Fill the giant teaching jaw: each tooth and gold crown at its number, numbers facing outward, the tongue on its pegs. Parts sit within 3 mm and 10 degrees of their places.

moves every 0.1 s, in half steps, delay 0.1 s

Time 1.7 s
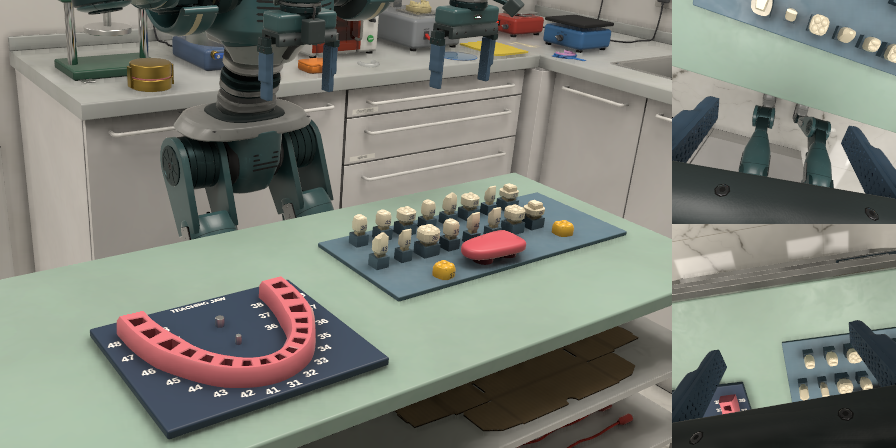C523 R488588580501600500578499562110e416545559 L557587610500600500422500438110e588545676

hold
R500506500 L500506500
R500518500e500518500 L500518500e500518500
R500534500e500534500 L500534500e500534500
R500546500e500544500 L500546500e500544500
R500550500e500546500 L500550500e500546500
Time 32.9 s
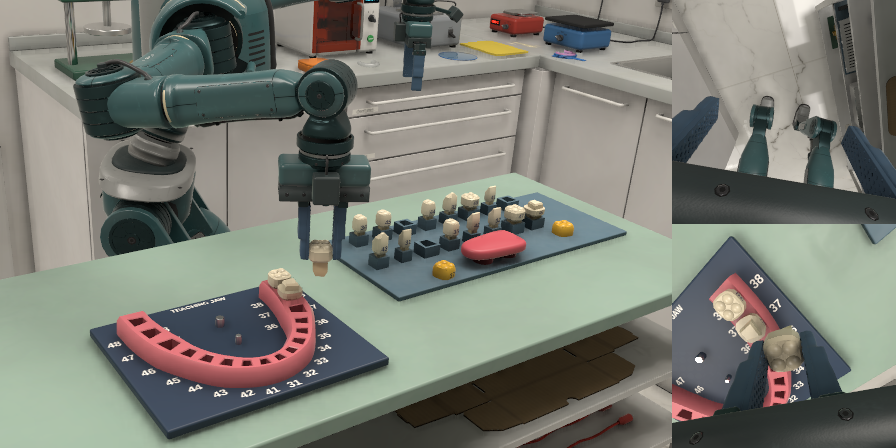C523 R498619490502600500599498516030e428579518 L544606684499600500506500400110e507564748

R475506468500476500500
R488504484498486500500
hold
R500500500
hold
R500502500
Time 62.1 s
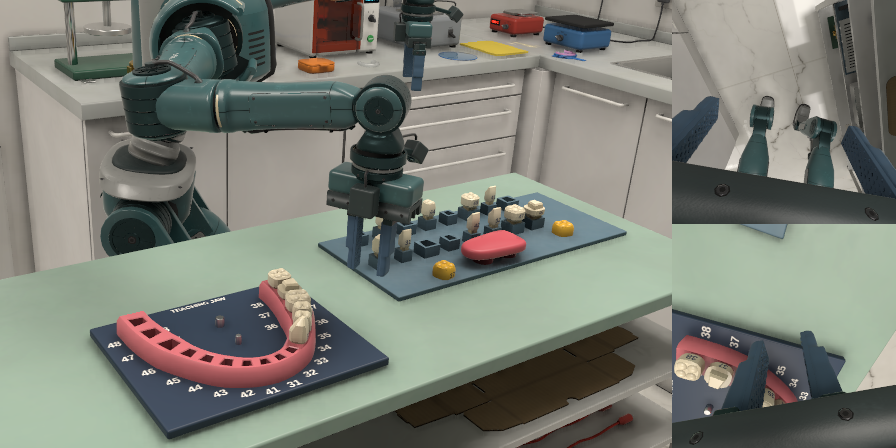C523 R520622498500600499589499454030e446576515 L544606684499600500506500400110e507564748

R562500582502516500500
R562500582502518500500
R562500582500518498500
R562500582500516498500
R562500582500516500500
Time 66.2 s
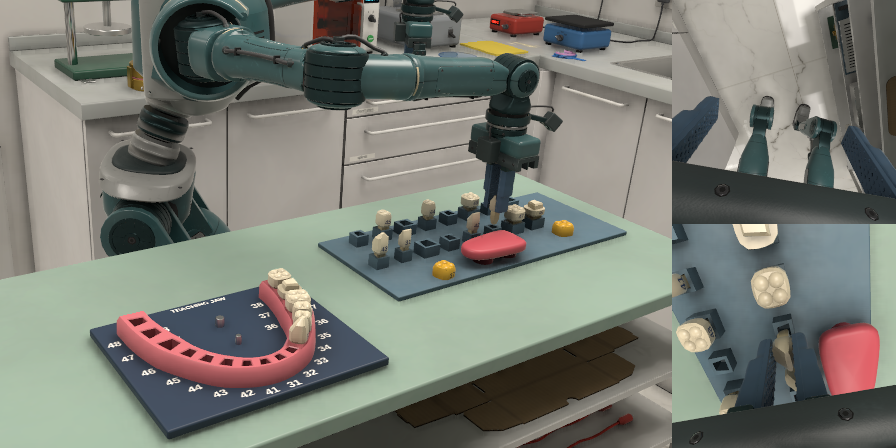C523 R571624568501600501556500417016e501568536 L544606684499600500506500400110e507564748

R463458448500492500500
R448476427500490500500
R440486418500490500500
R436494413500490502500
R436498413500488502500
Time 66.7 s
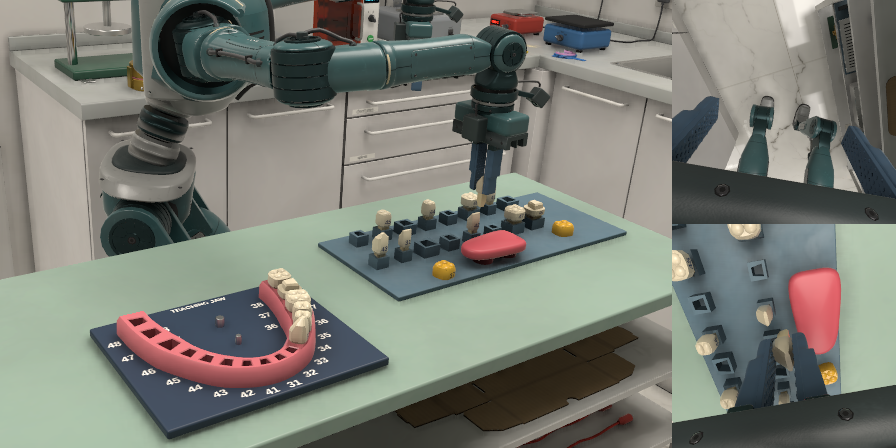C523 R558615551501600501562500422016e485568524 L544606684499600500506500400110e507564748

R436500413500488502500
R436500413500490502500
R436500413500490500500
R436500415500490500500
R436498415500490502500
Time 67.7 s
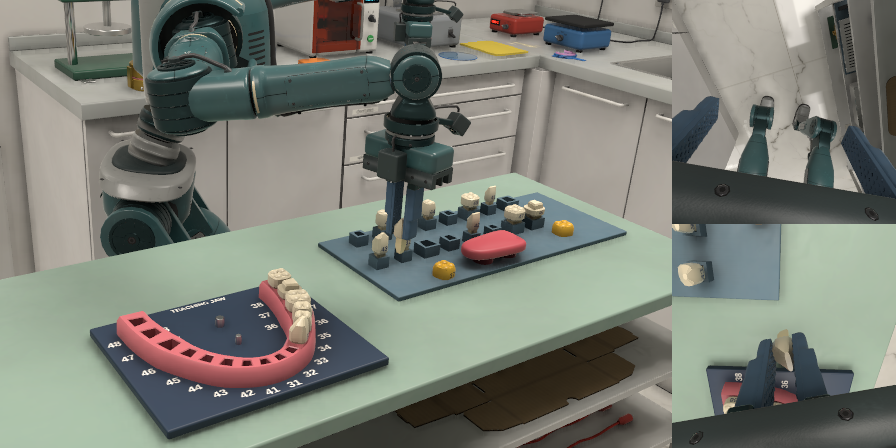C523 R523615502501600500577499436016e449576515 L544606684499600500506500400110e507564748

R436500413500488500500
R436502415500490500500
R436504415500490500500
R436506413498490502500
R436506413498490502500
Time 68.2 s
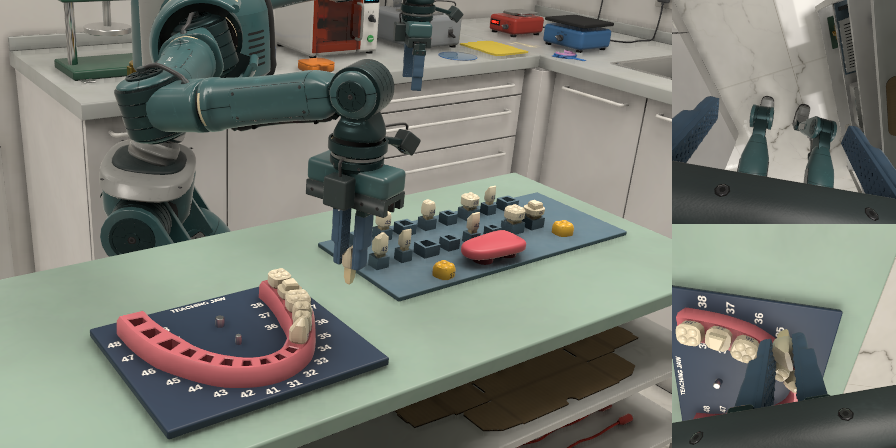C523 R506616478501600501583500445016e442578515 L544606684499600500506500400110e507564748

R440504418498490500500
R453504436498490500500
R472504459498492500500e508502499
R489502480e508506499
hold
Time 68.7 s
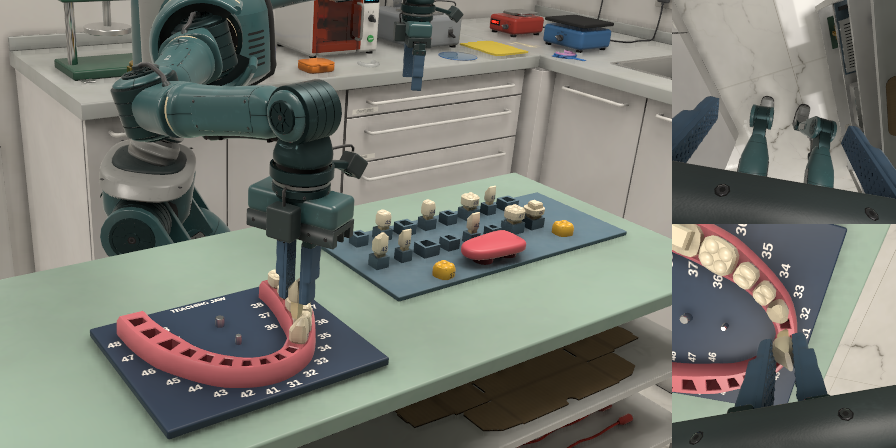C523 R493617461501600500588499452016e443578515 L544606684499600500506500400110e507564748

R500500500500500502500
hold
R500506500
R500532500
R498558500
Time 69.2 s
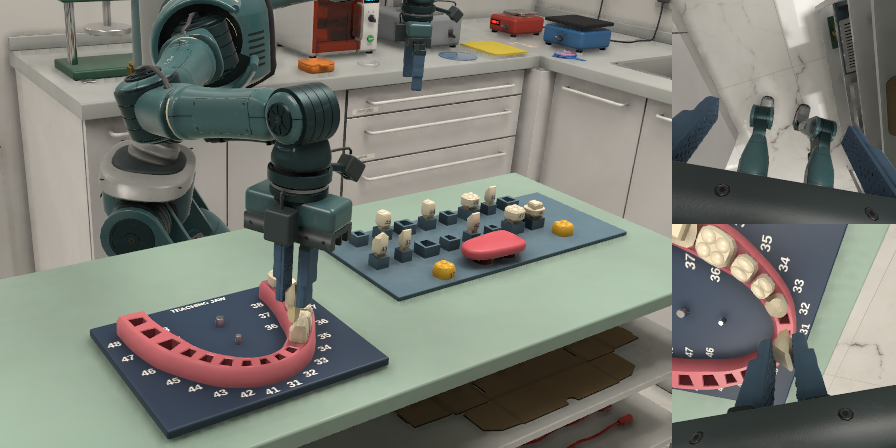C523 R494619461500600500588499452016e443578515 L544606684499600500506500400110e507564748

R498556498500500498500
R500540500
R500528500
R500524500
R500518500
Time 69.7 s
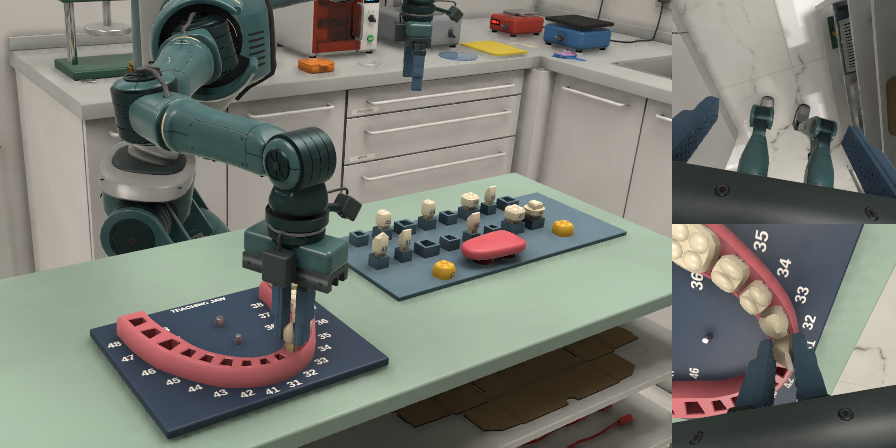C523 R493631461501600500588499452016e441579515 L544606684499600500506500400110e507564748

R500512500
hold
hold
hold
R500504500500500500510
hold
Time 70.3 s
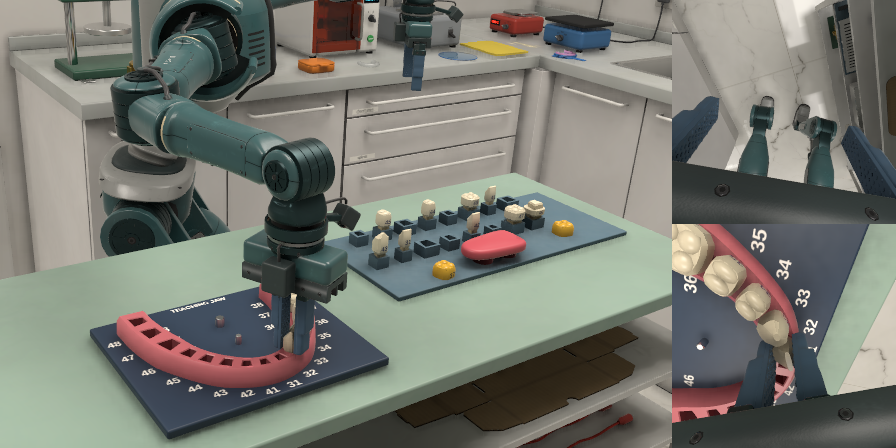C523 R493633461501600500588499452016e441579516 L544606684499600500506500400110e507564748

hold
hold
hold
hold
R500488500500500500504
R500476500
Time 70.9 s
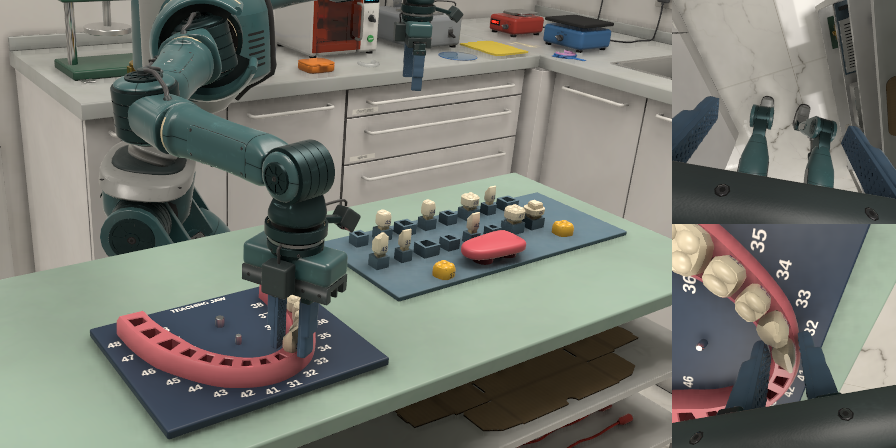C523 R493632461501600500587499452030e441579516 L544606684499600500506500400110e507564748

R500464500
R503458505
R512466526500506500500
R524480552500512500500e486514502
R535488572500514500500
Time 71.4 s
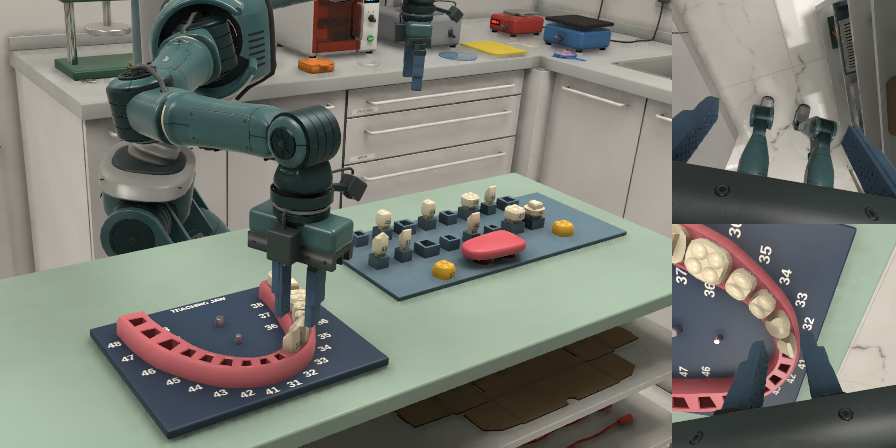C523 R496623467501600499585499448030e439579516 L544606684499600500506500400110e507564748

R544492586500514500500
R543498590502514502500
R545500592502516500500
R545502592502516500500
R545500590502514500500
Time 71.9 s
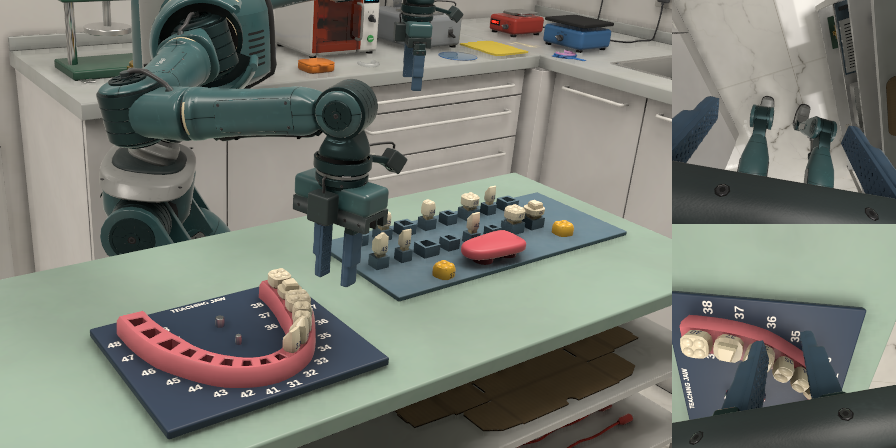C523 R508622491500600500577499436030e437580516 L544606684499600500506500400110e507564748

R545500590500514498500e521500497
R545502592500514498500e523502497
R545502590502514500500
R545502590502514500500
R543504590502514500500
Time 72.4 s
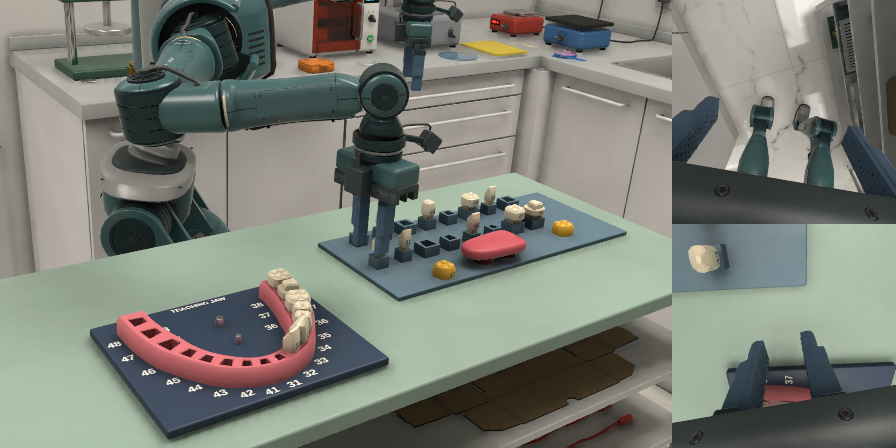C523 R520623516501600500568500426030e445578515 L544606684499600500506500400110e507564748

R543506590500514498500
R545508590500514498500
R541510587502514500500
R532510568502512500500
R522508544500510500500
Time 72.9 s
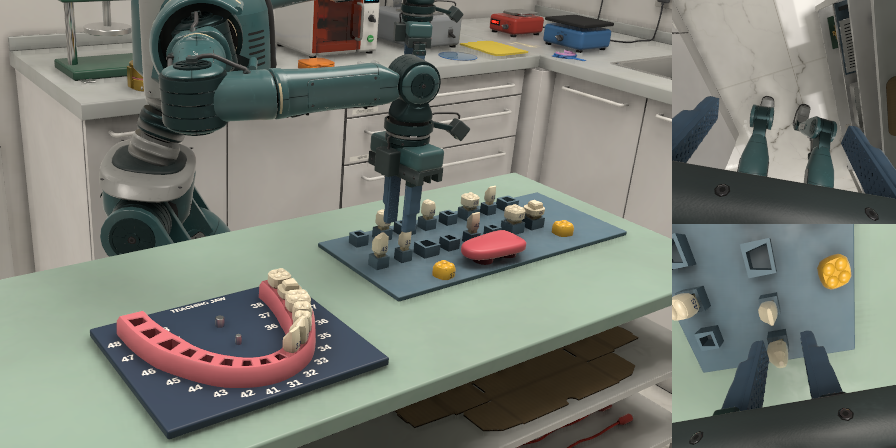C523 R531625540500600501558500418030e459574516 L544606684499600500506500400110e507564748

R511504520
R503500505502502498500
hold
hold
R500520498
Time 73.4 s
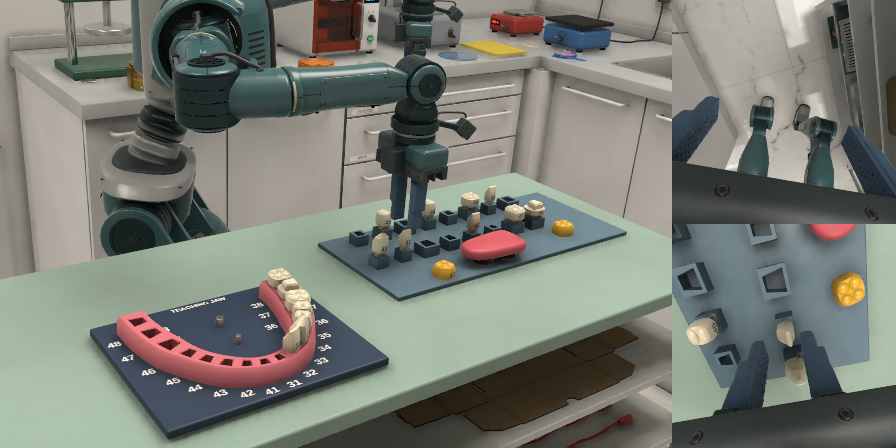C523 R532625542501600501555501417030e460574516 L544606684499600500506500400110e507564748

R500540498
R500542498498498500500
R500532500
R500516500500500500500
R500504500
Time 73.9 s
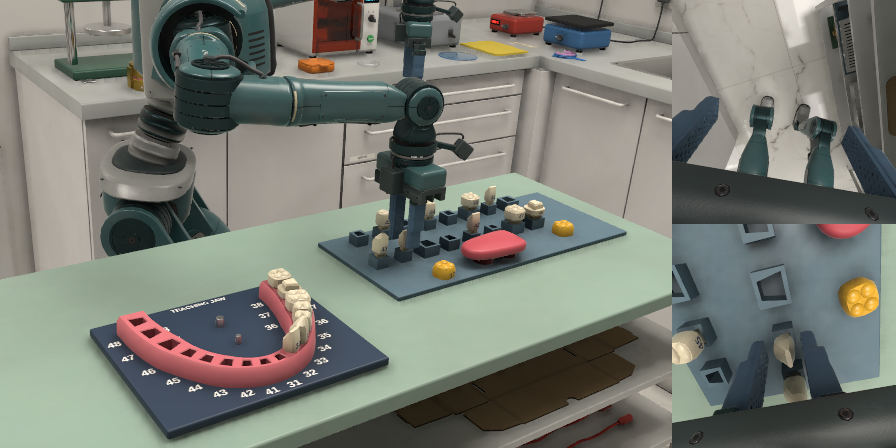C523 R532634542501600501556500417030e461574516 L544606684499600500506500400110e507564748

R500500500
hold
R500500500500500500470
hold
hold
hold
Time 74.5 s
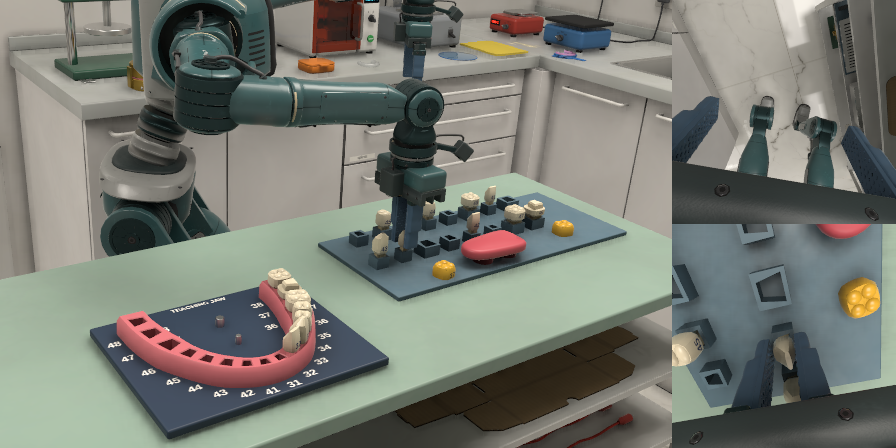C523 R532634542501600501556500417016e461574516 L544606684499600500506500400110e507564748

hold
hold
R500480500
R500458500
R500438500
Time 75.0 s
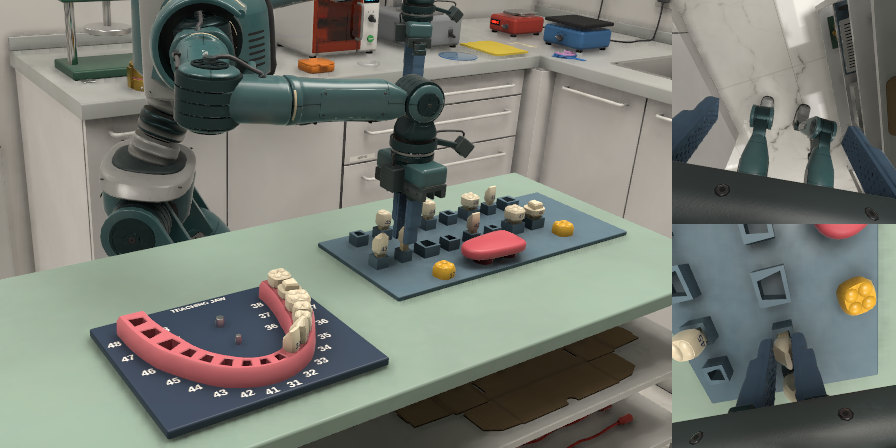C523 R532630542501600501556500417015e460574516 L544606684499600500506500400110e507564748

R499428496
R486440472500498500500
R472460445500496500500
R461478421500496502500
R455488410500496502500e448522498 Le500500502
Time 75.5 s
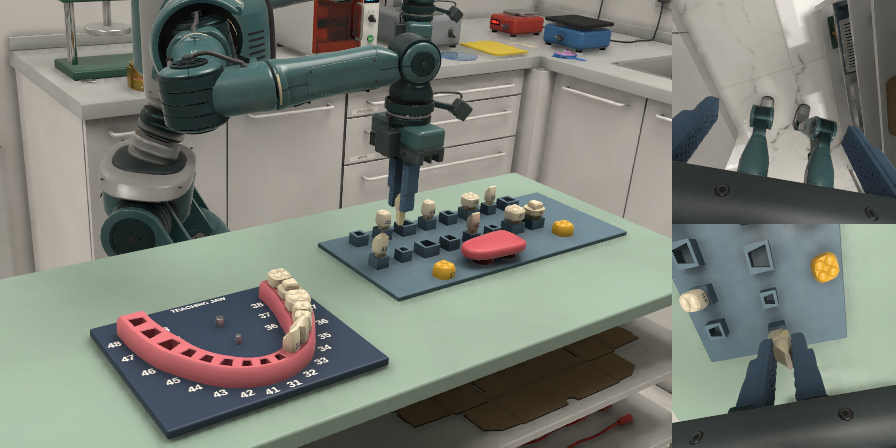C523 R527616531501600501558500418015e453575515 L544606684499600500506500400110e507564748

R451496408500494500500
R452500406498494500500
R452502406498496502500
R454500406500496502500
R454500406500494502500
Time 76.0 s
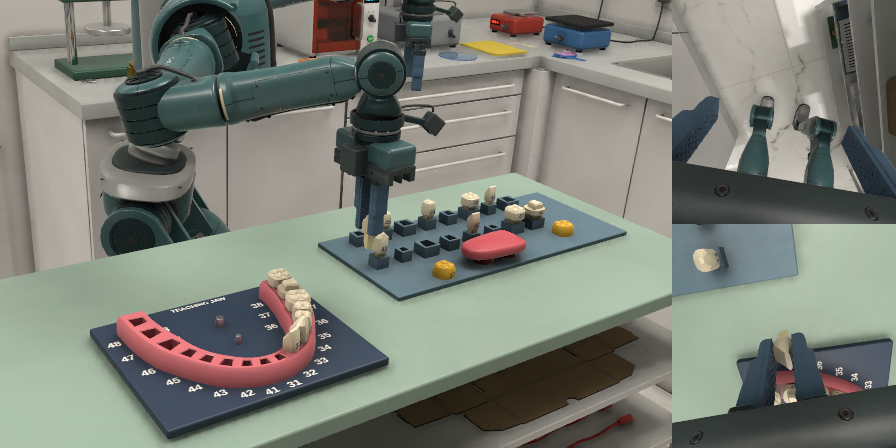C523 R514615505501600501562500421015e441579516 L544606684499600500506500400110e507564748

R452500406e481510503
R452500406498496500500e488510502
R454502406498494500500e494504501
R454502406498494500500e500500500
R453504408498496500500
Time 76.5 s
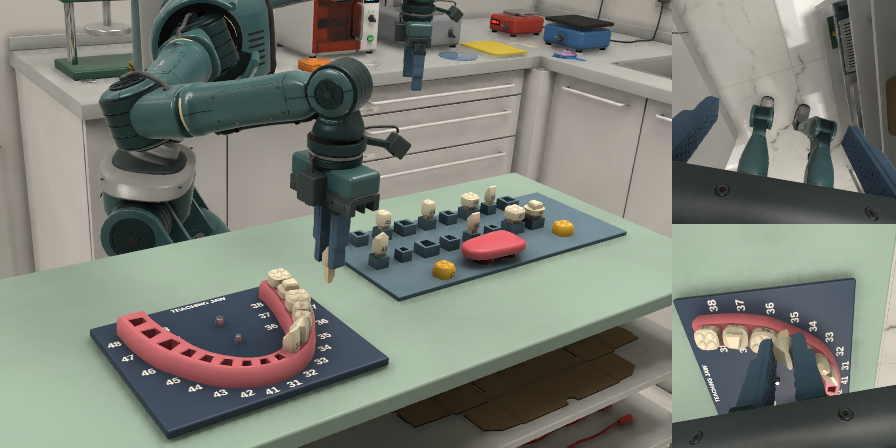C523 R501616478501600501566500425015e438581516 L544606684499600500506500400110e507564748

R454506406498496502500
R457506410498494502500
R468506430
R479504454498496500500
R491500476
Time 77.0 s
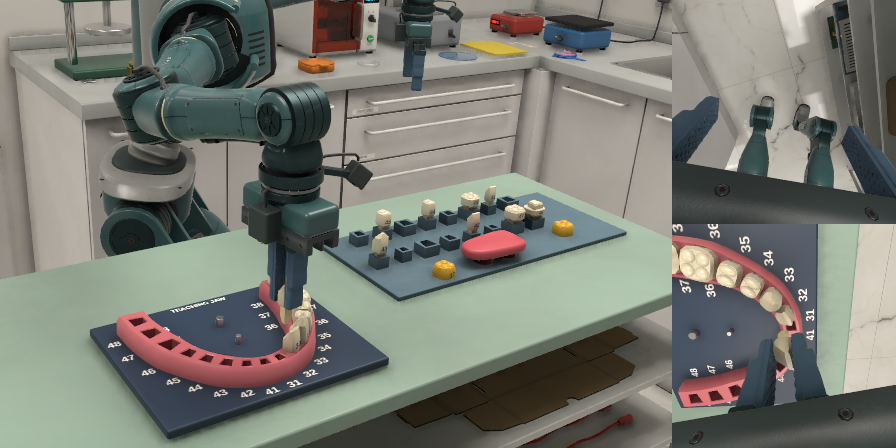C523 R490617457501600500569500427015e444577515 L544606684499600500506500400110e507564748

hold
hold
hold
R500534500
R500562500
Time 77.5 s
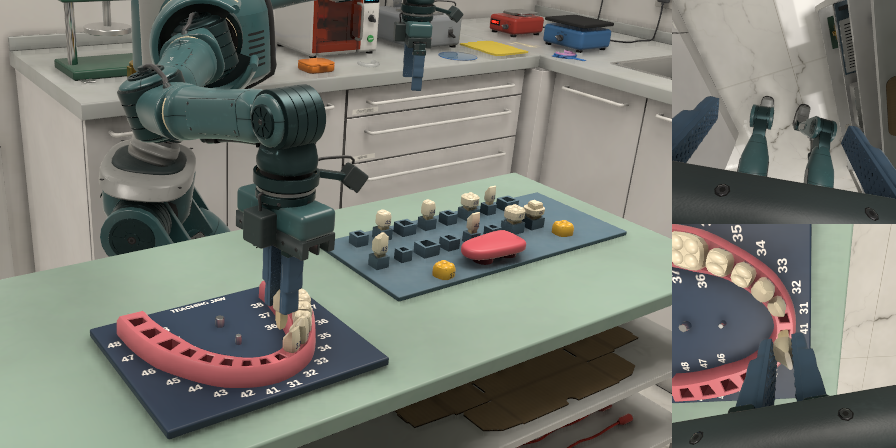C523 R490620457500600499569499428015e444577515 L544606684499600500506500400110e507564748

R500558498498500498500
R502540500
R500528502e496510499
R500522500
R500518498
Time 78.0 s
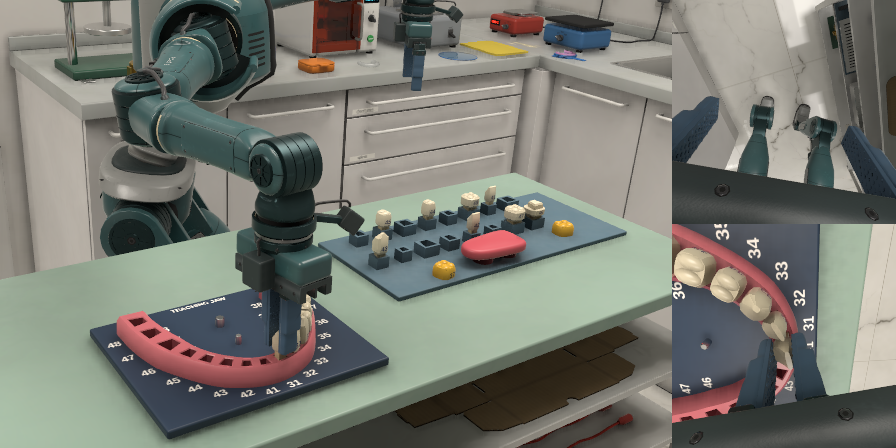C523 R490631457501600499569498428015e442579515 L544606684499600500506500400110e507564748

R500512500
R500506500
hold
hold
R500504498502500500510
hold
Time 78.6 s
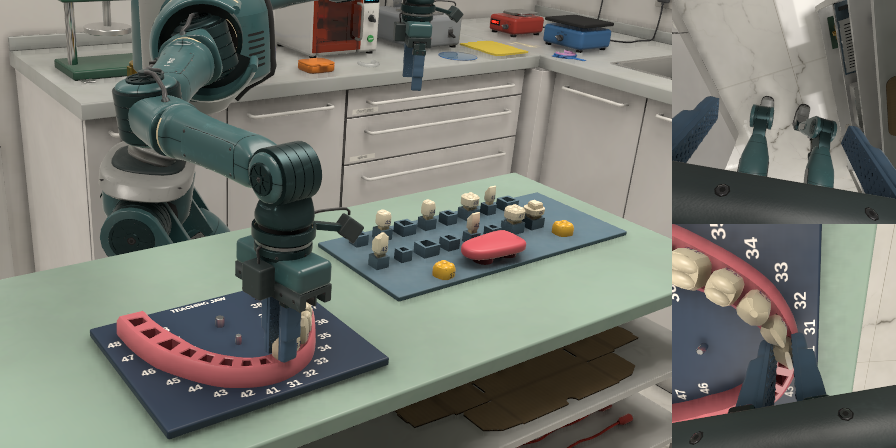C523 R490633457502600499569498428016e442579515 L544606684499600500506500400110e507564748

R500502500500500500500
hold
hold
hold
R500472500500500500505
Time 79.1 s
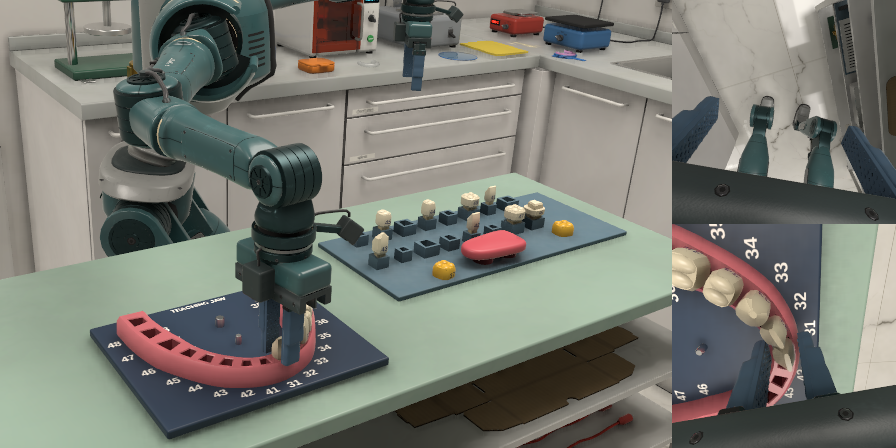C523 R490633456501600499569498428025e442579515 L544606684499600500506500400110e507564748

R503448505
R518452527500502500500
R533470552
R544484569500502500500e486512502
R550490581500504500500
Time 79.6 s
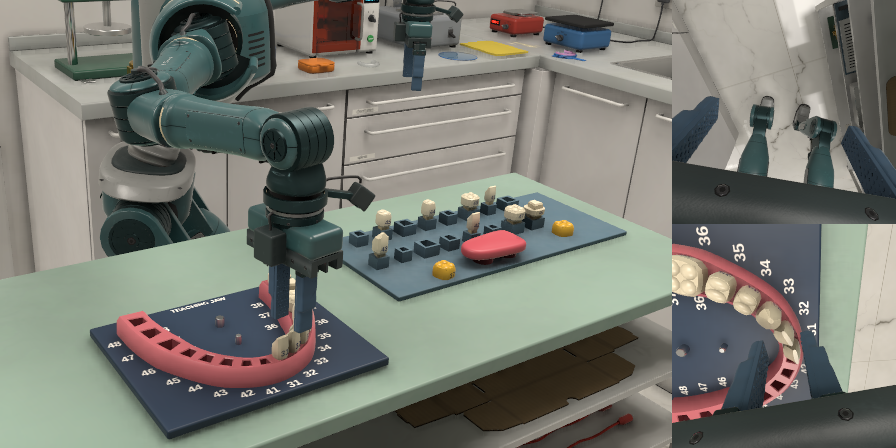C523 R495623464501600499568498427030e439580516 L544606684499600500506500400110e507564748

R553496587
R555500589502504500500
R555500587502504500500
R555500587
R555502587502502500500
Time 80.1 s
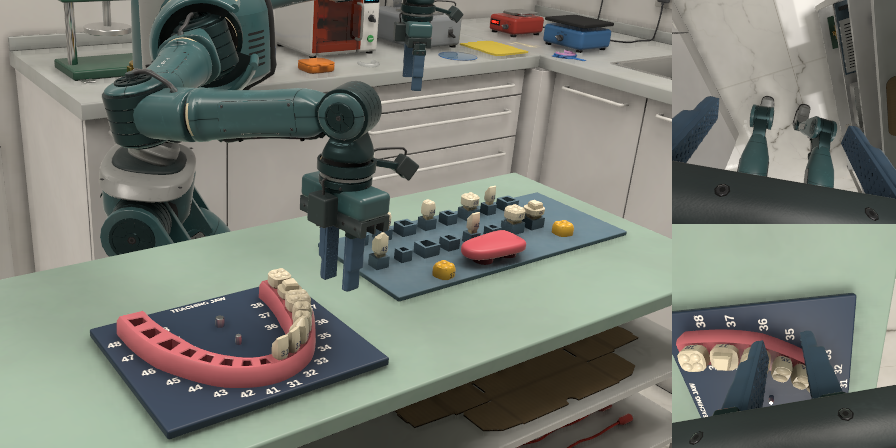C523 R510622488501600499566498425030e440579516 L544606684499600500506500400110e507564748

R555502587500504500500e533494497
R555500587e535494497
R555498587502502498500e541490498
R555500587502504498500
R556500585
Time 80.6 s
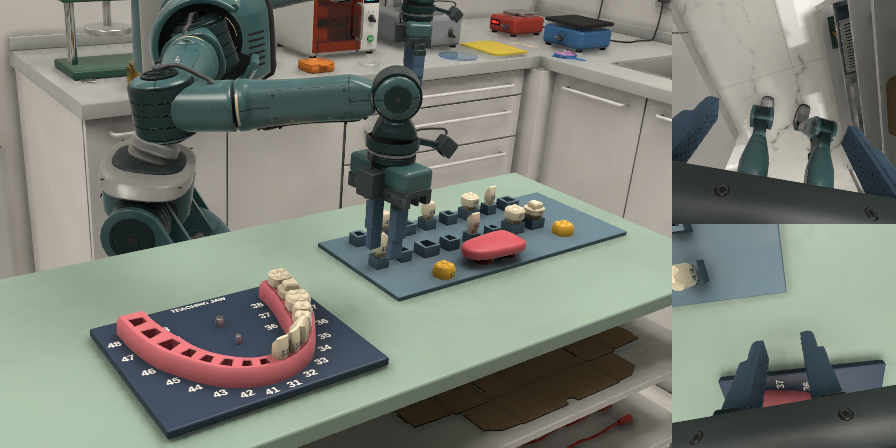C523 R525622513501600500563499423030e450577515 L544606684499600500506500400110e507564748

R553502587500502500500
R553500587500502500500
R553500587502504500500
R555500587
R556500585500502498500
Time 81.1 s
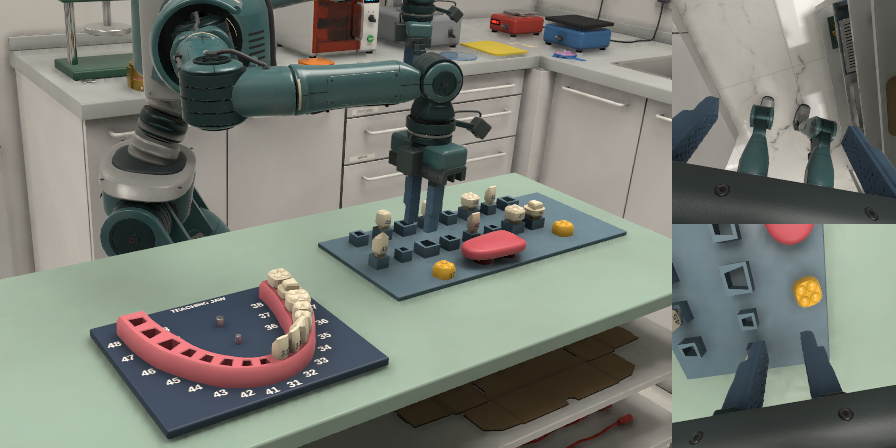C523 R539623537501600500561499421030e469571517 L544606684499600500506500400110e507564748

R555500587500502498500e573478525
R553500587500504500500e576474532
R555500587
R556500585502502500500
R555502587502502498500
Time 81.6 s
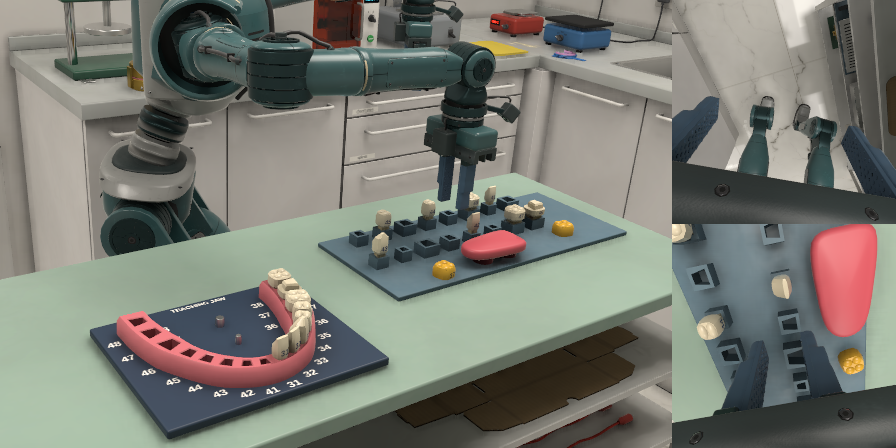C523 R554623562500600500559499419030e490566527 L544606684499600500506500400110e507564748

R553504587500504498500
R553506587
R553508587500502500500
R552510583502502500500e560492568
R541510565502502498500e542496553
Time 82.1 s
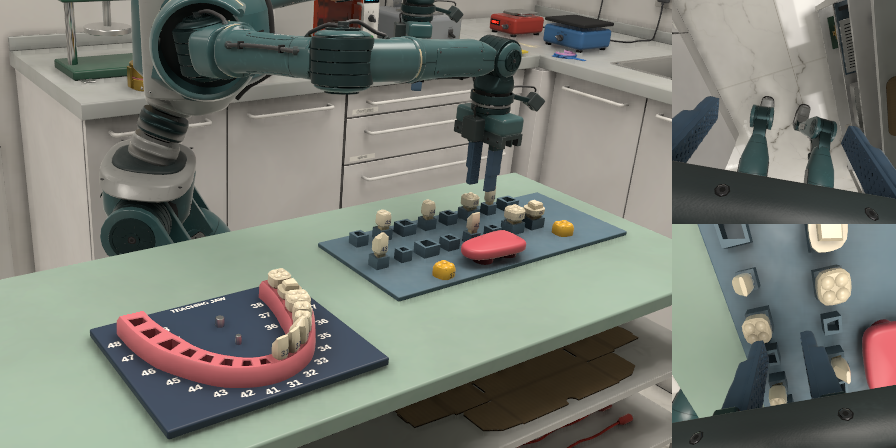C523 R569624586500600500557500418030e509564544 L544606684499600500506500400110e507564748

R526506540500502498500
R511504518
hold
R500500500
R500500500
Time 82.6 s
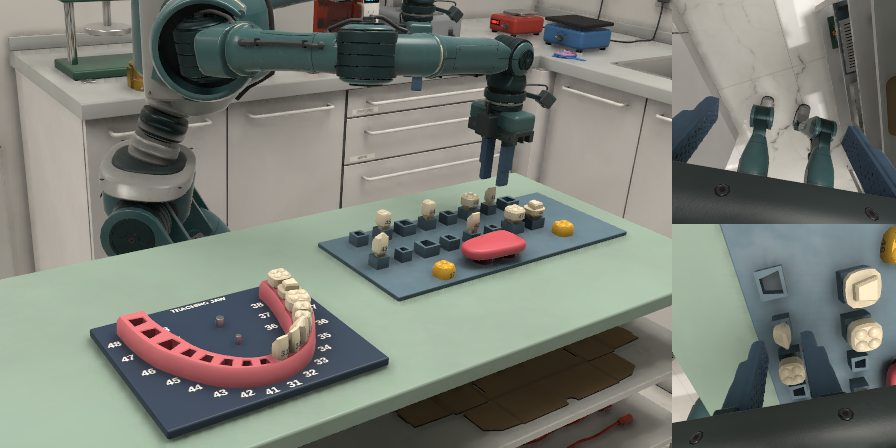C523 R574625594501600501556500417030e513565549 L544606684499600500506500400110e507564748

R500504500
R498520502
R496536501
R498538500
R500532500
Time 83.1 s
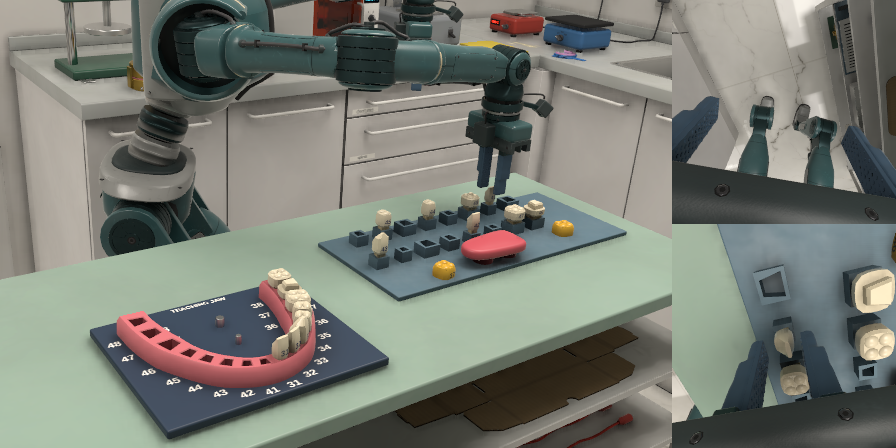C523 R574632594501600501556500417030e513567549 L544606684499600500506500400110e507564748

R500518500
hold
hold
R500498500500500500470
hold
R500500500
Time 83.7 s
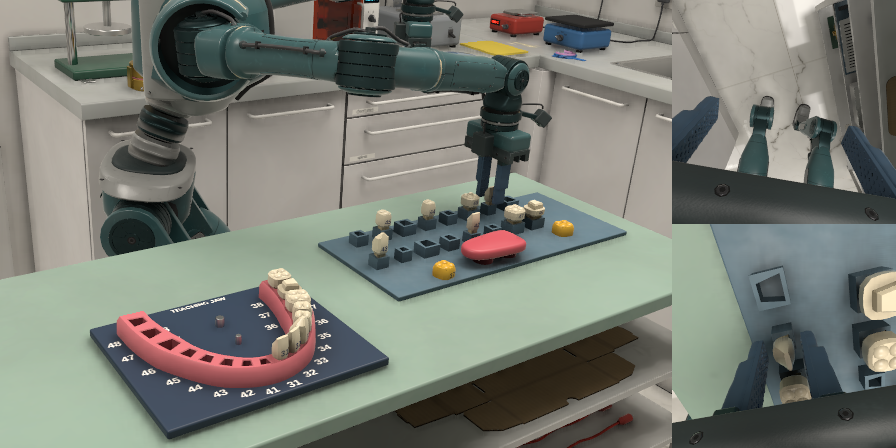C523 R574634594501600501556500417023e513568549 L544606684499600500506500400110e507564748

hold
hold
hold
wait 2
R500484500
R500466500
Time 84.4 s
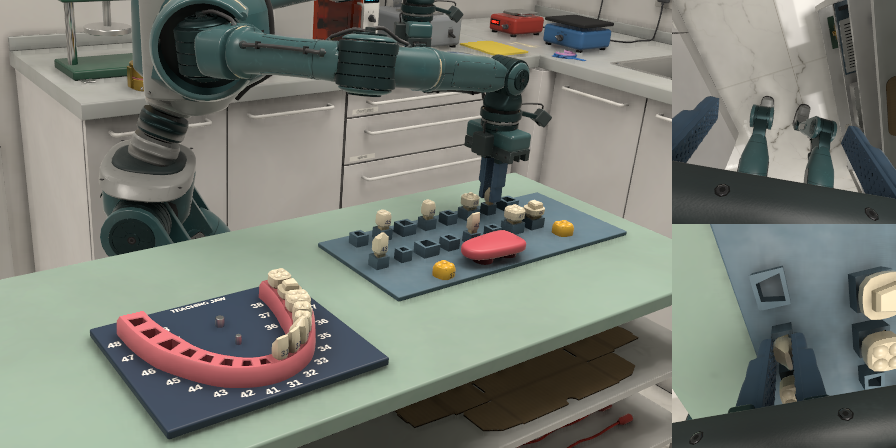C523 R574633594501600501556500417015e513568549 L544606684499600500506500400110e507564748

R500450502
R497442495
R484442473500502500500
R467450448
R453464426500504500500
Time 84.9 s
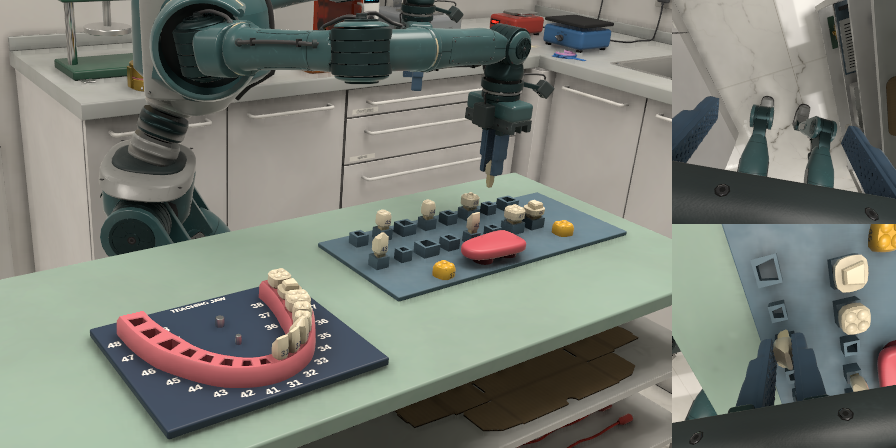C523 R570618588501600501555500416015e508562544 L544606684499600500506500400110e507564748

R446480415
R445492411500502502500
R443498410500504502500e428506442
R443500410e427508448
R443500410500502502500
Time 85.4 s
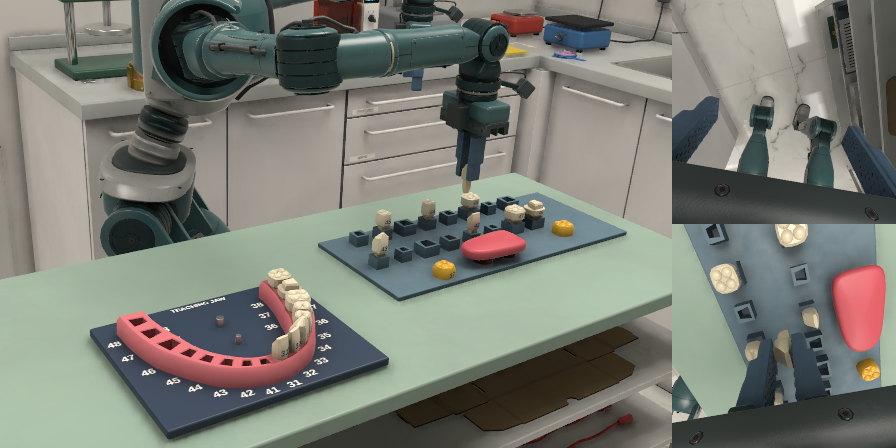C523 R555615564501600501552500415015e488564526 L544606684499600500506500400110e507564748

R443500410500504502500
R443500412
R443500412498502500500
R445500413498504500500
R445500411500504502500
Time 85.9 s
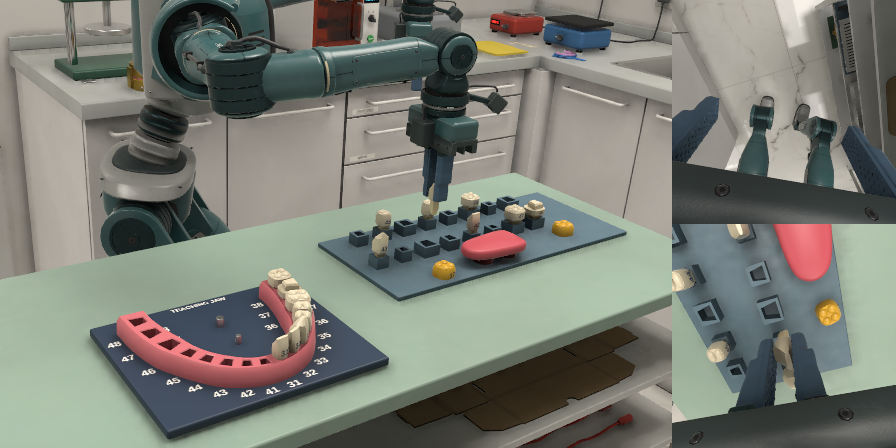C523 R539615539501600500550499413015e467570517 L544606684499600500506500400110e507564748

R443500410500504502500
R443500410
R443500412500502500500
R443500410500504502500
R443500410e453526503
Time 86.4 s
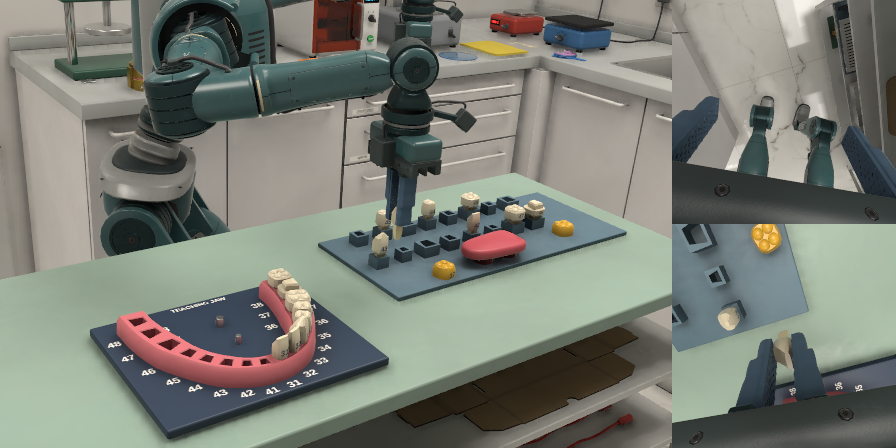C523 R524615514501600501547500412015e449576515 L544606684499600500506500400110e507564748

R445500413498502500500
R445500413498504500500
R443500410
R445500413500502500500
R445500413500504500500
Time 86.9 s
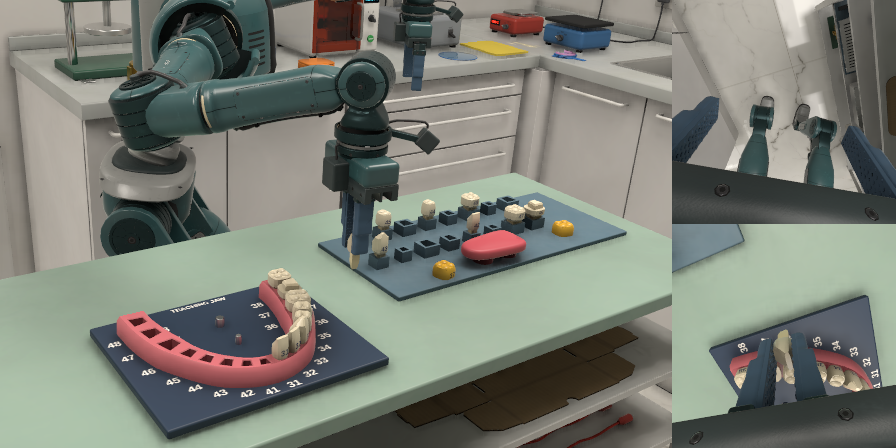C523 R508615489501600500545500411015e440581516 L544606684499600500506500400110e507564748

R443502410e492504501
R443504412498502502500e500508500
R445504413498504502500
R447506411
R448506415498502500500
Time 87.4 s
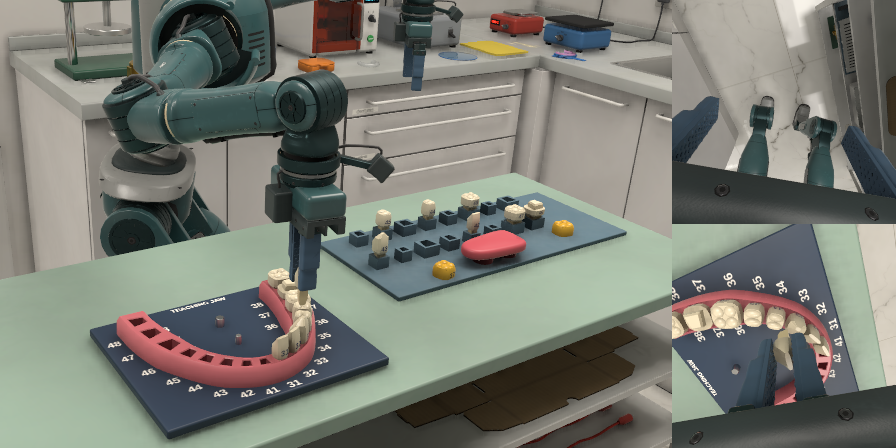C523 R493617464501600500542500409015e440580516 L544606684499600500506500400110e507564748

R459504435498502500500
R474504456498502500500
R489502478
hold
hold
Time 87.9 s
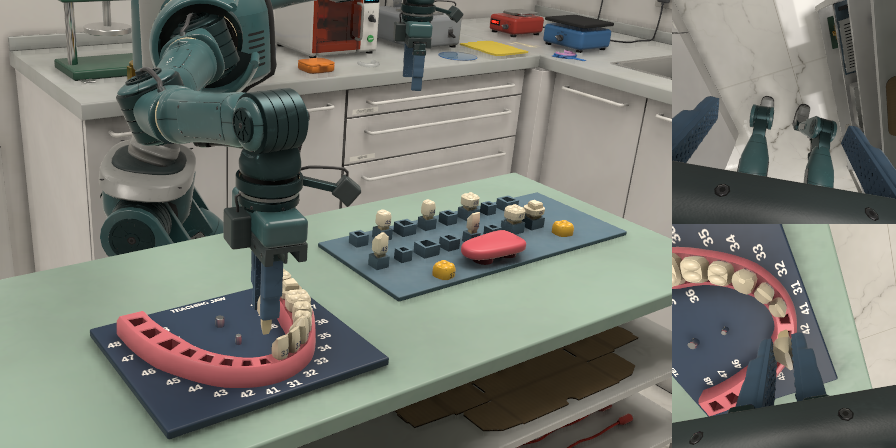C523 R486617454501600499541499409015e444578515 L544606684499600500506500400110e507564748

hold
R500532498
R500560498498502498500
R498556498
R500538500500500498500
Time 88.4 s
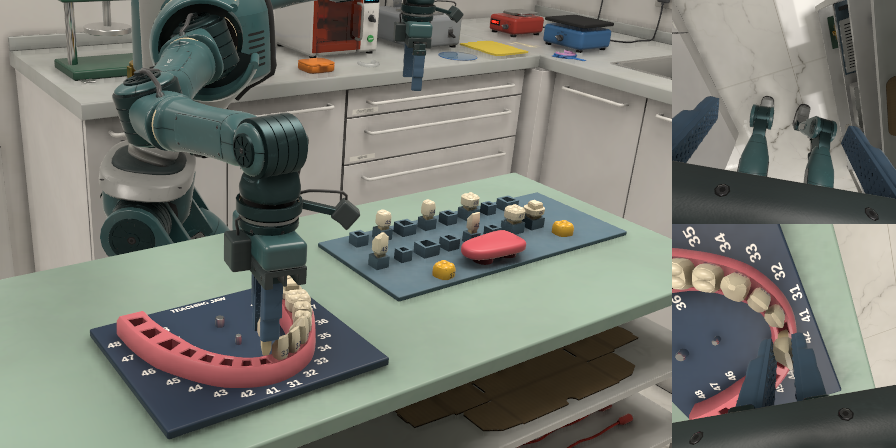C523 R486627453501600499540498408015e442580515 L544606684499600500506500400110e507564748

R500528502
R500524500
R500518498e502512502
R500512500e502506498
hold
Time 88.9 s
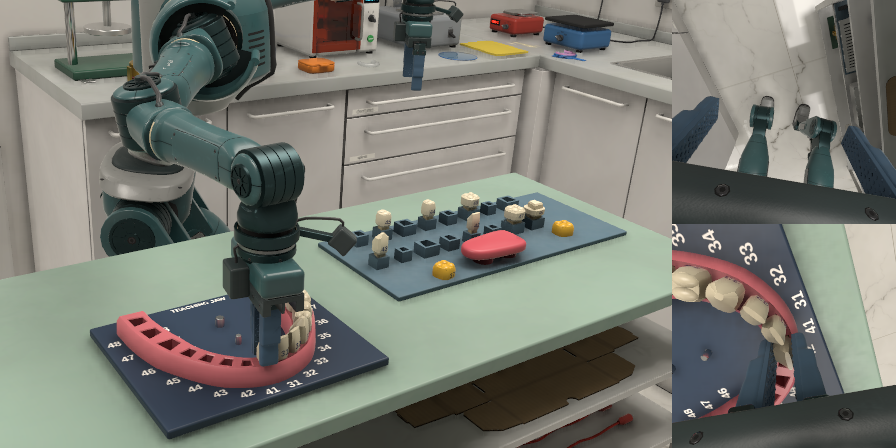C523 R486633454502600499540498408015e441581516 L544606684499600500506500400110e507564748

hold
hold
R500504500500500500510
hold
hold
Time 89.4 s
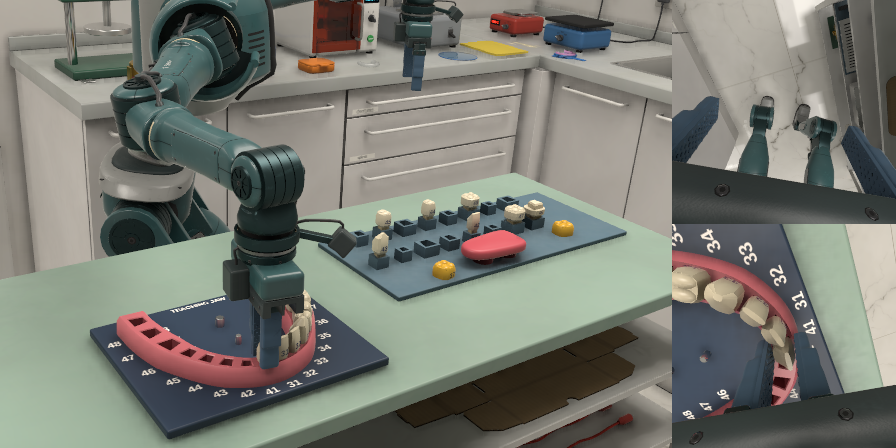C523 R486633454502600499540498408025e441581516 L544606684499600500506500400110e507564748

hold
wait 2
R500472500500500500506
R504446503
R518450525500498500500
R537468552500496500500e486512502
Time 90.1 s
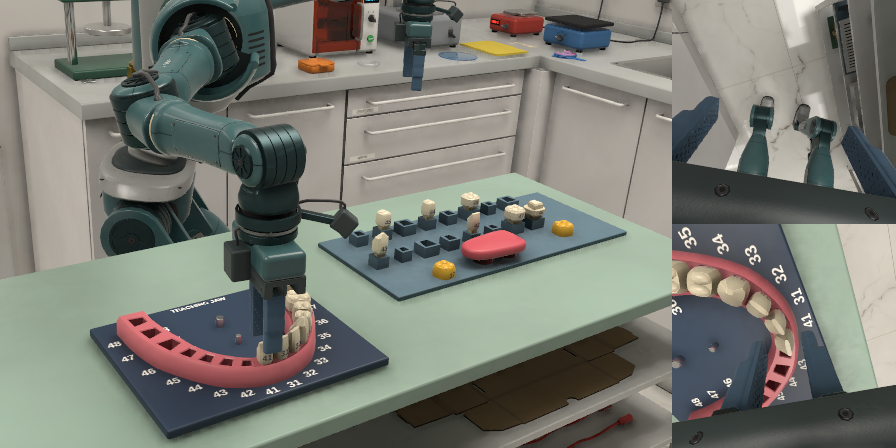C523 R488625456502600499541498409031e441580516 L544606684499600500506500400110e507564748

R550482570500496502500
R558490582
R562498586502496500500
R562500586
R561502588502496500500
